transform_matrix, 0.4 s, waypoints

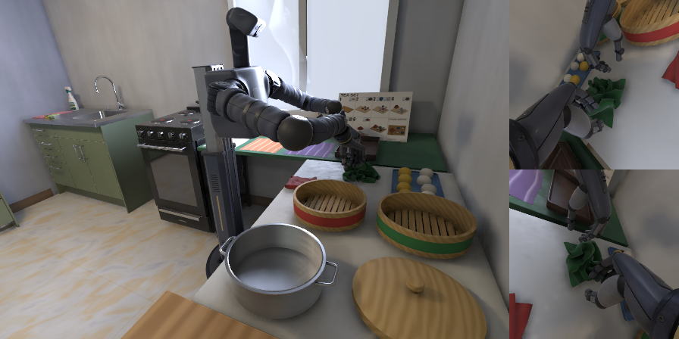R 480 22 85, 0 0 -100, 57 82 0, 23, tips 15 28 124, 21 66 125, 4 66 126, -12 67 122, -28 69 109. L 461 158 86, 0 0 -100, -79 61 0, 24, tips 15 -27 124, 21 -67 126, 4 -67 125, -13 -67 122, -28 -69 109. Base. Camera 528 -1026 521, -38 84 -39, 92 38 -8
right matrix: -0.824 0.566 -0.003 0.480 0.566 0.824 -0.001 0.022 0.002 -0.002 -1.000 0.085; gripper: 0.023; thumb: 0.015 0.028 0.124; index: 0.021 0.066 0.125; middle: 0.004 0.066 0.126; ring: -0.012 0.067 0.122; little: -0.028 0.069 0.109
left matrix: -0.613 -0.790 -0.003 0.461 -0.790 0.613 -0.002 0.158 0.003 0.001 -1.000 0.086; gripper: 0.024; thumb: 0.015 -0.027 0.124; index: 0.021 -0.067 0.126; middle: 0.004 -0.067 0.125; ring: -0.013 -0.067 0.122; little: -0.028 -0.069 0.109
base: 0.000 0.000 0.000

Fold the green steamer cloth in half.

right matrix: -0.824 0.566 -0.001 0.474 0.566 0.824 0.000 0.039 0.001 0.000 -1.000 0.067; gripper: 0.024; thumb: 0.015 0.027 0.124; ring: -0.012 0.068 0.122; little: -0.027 0.069 0.109
left matrix: -0.613 -0.790 -0.002 0.465 -0.790 0.613 -0.002 0.169 0.003 0.000 -1.000 0.068; gripper: 0.025; index: 0.021 -0.066 0.125; ring: -0.013 -0.068 0.122; little: -0.027 -0.069 0.109
